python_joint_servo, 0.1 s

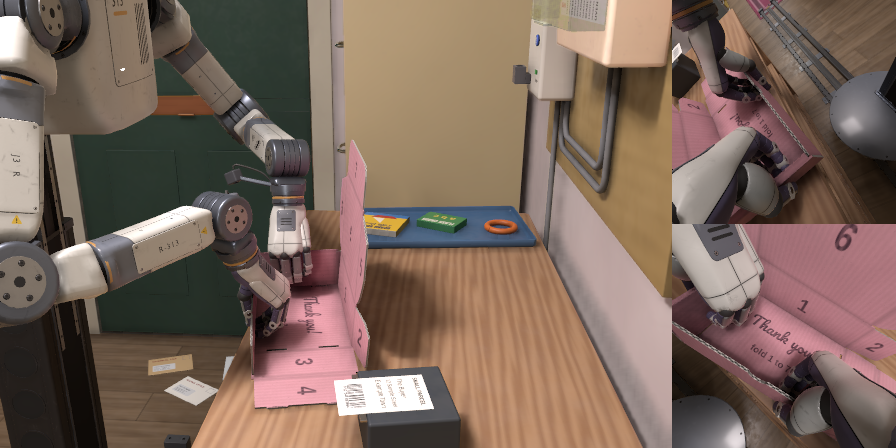R joints 3 31 -49 117 18 -72 46, 312 -65 789, -35 13 -93, 92 25 -31, 0, tips 16 41 123, 20 54 123, 4 54 123, -12 53 120, -28 56 110. L joints 25 37 -65 112 44 -73 -22, 333 102 803, -2 34 -94, -8 94 34, 4, tips 16 -34 123, 20 -53 122, 4 -54 121, -12 -56 120, -27 -57 109. Torso joints 795. Base. Camera 564 -1086 1331, -10 94 -34, 99 10 -2
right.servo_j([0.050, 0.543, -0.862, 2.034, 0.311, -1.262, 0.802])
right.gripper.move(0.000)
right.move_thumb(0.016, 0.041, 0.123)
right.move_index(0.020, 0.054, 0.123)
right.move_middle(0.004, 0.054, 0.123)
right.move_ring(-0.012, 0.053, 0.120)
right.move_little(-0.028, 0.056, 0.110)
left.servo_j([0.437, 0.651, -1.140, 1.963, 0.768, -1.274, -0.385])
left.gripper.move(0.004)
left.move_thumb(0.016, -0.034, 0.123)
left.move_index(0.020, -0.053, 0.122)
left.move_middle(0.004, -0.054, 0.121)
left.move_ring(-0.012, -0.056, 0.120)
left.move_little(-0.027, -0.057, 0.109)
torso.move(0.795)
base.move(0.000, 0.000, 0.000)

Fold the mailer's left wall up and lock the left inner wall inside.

right.servo_j([0.056, 0.538, -0.862, 2.026, 0.323, -1.271, 0.801])
right.move_thumb(0.020, 0.069, 0.108)
right.move_index(0.020, 0.041, 0.117)
right.move_middle(0.005, 0.046, 0.120)
right.move_ring(-0.012, 0.051, 0.119)
left.servo_j([0.424, 0.657, -1.142, 1.937, 0.768, -1.235, -0.408])
left.gripper.move(0.000)
left.move_thumb(0.020, -0.070, 0.106)
left.move_index(0.020, -0.041, 0.118)
left.move_middle(0.004, -0.052, 0.121)
left.move_ring(-0.012, -0.055, 0.120)
left.move_little(-0.027, -0.056, 0.109)
torso.move(0.794)
